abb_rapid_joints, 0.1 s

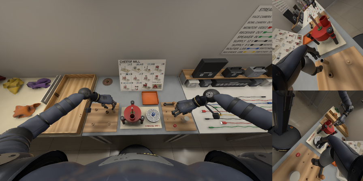R joints 27 71 -56 104 107 -59 -85, 364 -295 1011, 1 1 -100, -13 99 1, 48, tips 15 15 124, 23 78 125, 6 79 125, -10 40 66, -22 39 59. L joints 24 49 -48 95 82 -56 -57, 442 201 963, 0 0 -100, -18 98 0, 29, tips 15 -24 124, 24 -69 125, 7 -69 125, -10 -40 66, -21 -39 60. Torso joints 924. Base. Head 0 54. Camera 123 0 1626, 58 0 -81, 0 -100 0
T_ROB_R: MoveAbsJ [27.5,71.2,-55.6,103.9,106.5,-59.1,-84.9], vmax, fine, tool0;
T_ROB_R: g_MoveTo 48.3;
T_ROB_R: Set_thumb [15.0,15.2,124.2];
T_ROB_R: Set_index [23.4,78.3,125.4];
T_ROB_R: Set_middle [6.3,78.6,125.3];
T_ROB_R: Set_ring [-10.3,40.2,65.6];
T_ROB_R: Set_little [-21.8,39.4,59.3];
T_ROB_L: MoveAbsJ [24.4,48.9,-47.5,95.3,82.1,-56.3,-57.4], vmax, fine, tool0;
T_ROB_L: g_MoveTo 29.4;
T_ROB_L: Set_thumb [14.9,-24.4,124.2];
T_ROB_L: Set_index [23.8,-68.7,125.2];
T_ROB_L: Set_middle [6.6,-68.8,124.9];
T_ROB_L: Set_ring [-9.8,-40.2,66.1];
T_ROB_L: Set_little [-21.1,-39.4,59.8];
Set_torso [924.4];
Set_base [0.0,0.0,0.0];
Set_head [0.0,54.3];

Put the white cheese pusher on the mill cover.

T_ROB_R: MoveAbsJ [26.4,71.3,-54.5,94.9,110.3,-64.7,-97.6], vmax, fine, tool0;
T_ROB_R: g_MoveTo 48.0;
T_ROB_R: Set_thumb [15.1,14.9,124.2];
T_ROB_R: Set_middle [6.3,78.7,125.2];
T_ROB_R: Set_ring [-10.4,40.4,65.2];
T_ROB_R: Set_little [-21.5,39.5,59.4];
T_ROB_L: g_MoveTo 29.5;
T_ROB_L: Set_thumb [15.0,-24.2,124.2];
T_ROB_L: Set_index [23.8,-68.9,125.2];
T_ROB_L: Set_middle [6.6,-69.0,124.9];
T_ROB_L: Set_ring [-9.9,-40.3,66.8];
T_ROB_L: Set_little [-20.6,-39.4,59.3];
Set_base [0.0,-0.2,0.0];
